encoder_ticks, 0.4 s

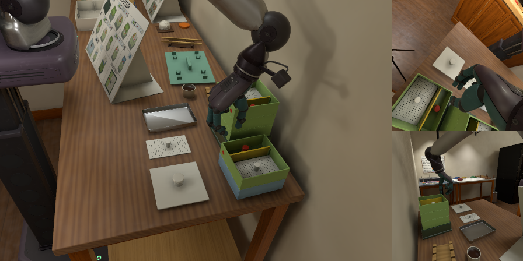R joints 21 58 -25 63 8 80 139, 502 -344 161, 26 1 -97, -97 0 -26, 22, tips 15 28 124, 24 65 125, 7 65 125, -10 41 65, -21 39 59. Torso joints 845. Base. Camera 247 -830 625, 24 70 -67, 96 -27 6
2285,2704,1764,2769,2139,2955,3630,22,15,28,124,24,65,125,7,65,125,-10,41,65,-21,39,59,845,0,0,2048

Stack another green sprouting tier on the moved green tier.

2167,2625,1763,2839,2136,2988,3711,22,15,29,124,24,65,125,7,65,125,-10,40,65,-21,40,59,845,0,0,2048
